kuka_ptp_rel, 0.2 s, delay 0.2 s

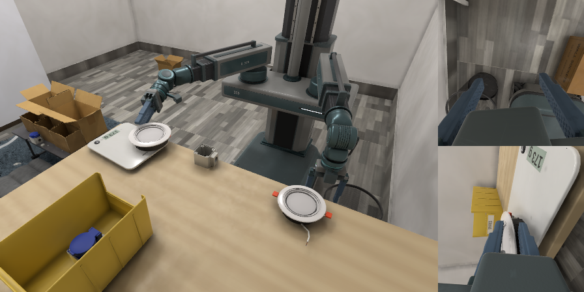R joints 24 36 25 68 -42 16, 694 -299 793, 94 25 -25, -24 -7 -97, 21. L joints 15 29 73 0 -90 0, 536 300 614, 0 0 -100, 26 -97 0, 80. Torso joints 363. Camera 1187 304 1262, -68 -40 -61, -50 86 -1

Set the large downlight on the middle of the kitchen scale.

R: PTP_REL {A1 1.58, A2 -7.5, A3 -7.4, A4 2.05, A5 -1.28, A6 -1.57}
